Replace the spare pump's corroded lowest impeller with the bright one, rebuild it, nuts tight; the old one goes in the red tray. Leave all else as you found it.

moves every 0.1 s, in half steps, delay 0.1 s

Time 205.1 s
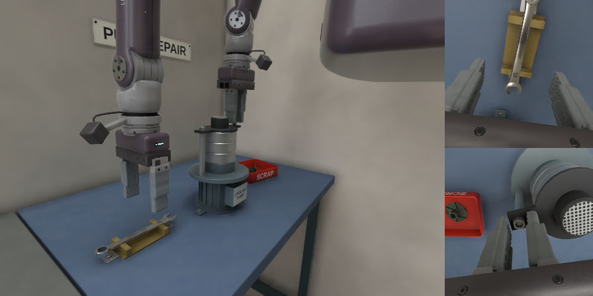C513 R508520402500600501444500417021e537399395 L464552351500600500421500561076e477427344

R503498501500380500500
R503498501502380499500
R503498501502380499500
R502498499502380499500
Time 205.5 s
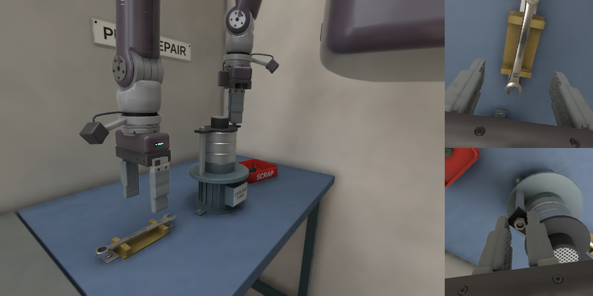C513 R508520402500600500529500404021e537399395 L464552351500600500421500561076e477427344

R503500498502380499500
R503500498500380500500
R503498501500380500500
R503498501502380499500
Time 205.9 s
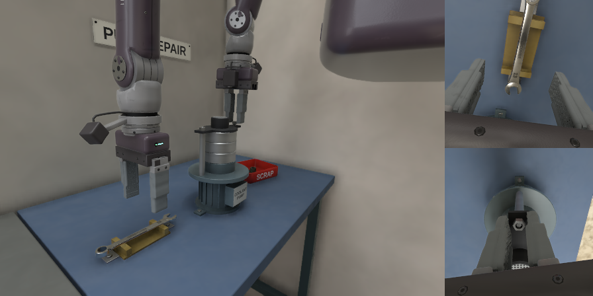C513 R509520402500600500593500463021e537399395 L464552351500600500421500561076e477427344

R502498499502380499500
R502498499502380499500
R502498499500380500500
R503498501500388500500
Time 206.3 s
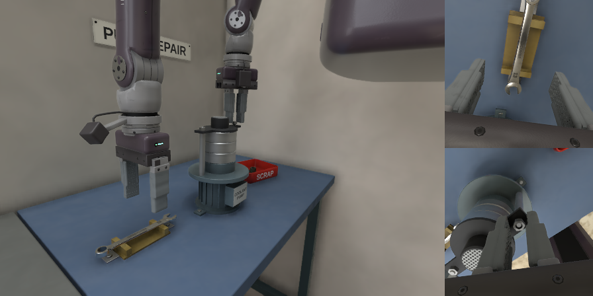C513 R508520402500600501587500550021e537399395 L464552351500600500421500561076e477427344

R503500501500430500500
R503500501500474500500
R502498499
hold
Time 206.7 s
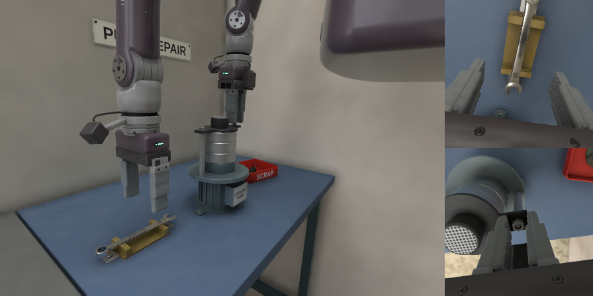C513 R508520402500600500558500581021e536399395 L464552351500600500421500561076e477427344

hold
hold
R504500500500506500487
R504500500500520500500
R502500499500558500500
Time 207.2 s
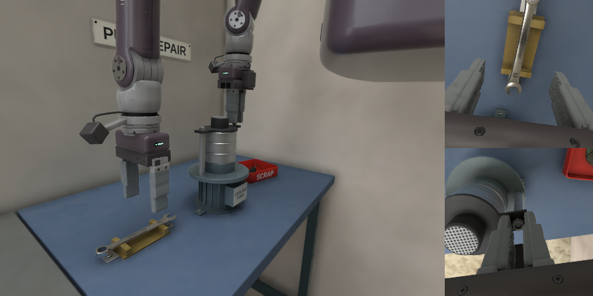C513 R508520402500600500561500579012e537399395 L464552351500600500421500561076e477427344

R503500501500596500500
R503500501498616501500
R503500501499620503500
R503500501500618500500
